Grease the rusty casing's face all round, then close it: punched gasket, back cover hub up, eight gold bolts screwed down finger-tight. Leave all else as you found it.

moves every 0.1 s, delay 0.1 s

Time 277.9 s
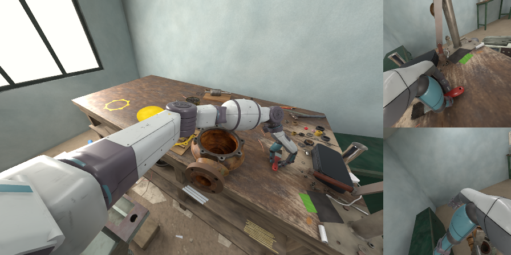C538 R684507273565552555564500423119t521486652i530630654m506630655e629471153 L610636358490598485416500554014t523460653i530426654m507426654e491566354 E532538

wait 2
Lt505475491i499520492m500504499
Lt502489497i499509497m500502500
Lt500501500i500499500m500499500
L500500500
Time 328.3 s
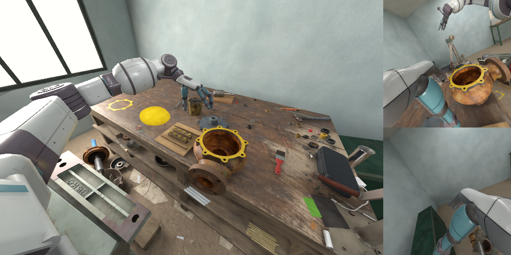C538 R684506273565552555564501423119t521486652i530630654m506630654e630472158 L505578401526594478413533538119t521513652i530371654m506370654e389549352 E532538

B530515564
B534517572
B537518578
B538519580
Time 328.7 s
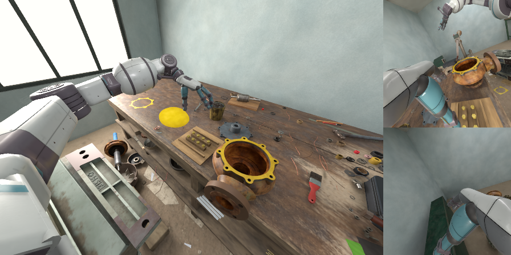C538 R684507273565553555564500423119t521486652i530630654m506630654e630471160 L505578401526594477413533538119t521513652i530371654m506370654e387549351 E532538

B537519580
B536519578
B534517573
B531515565
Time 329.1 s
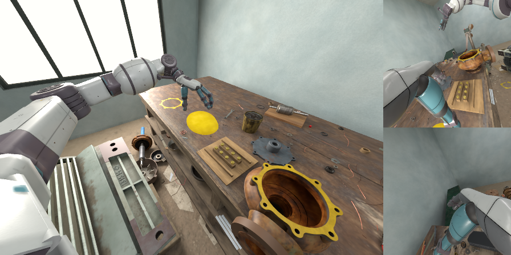C538 R684507273565553554564500423119t521486652i530630654m506630655e630471159 L505579401526594477413533538119t521513652i530371654m506370654e388549351 E532538

B526513555
B520510543
B513506529
B507503514
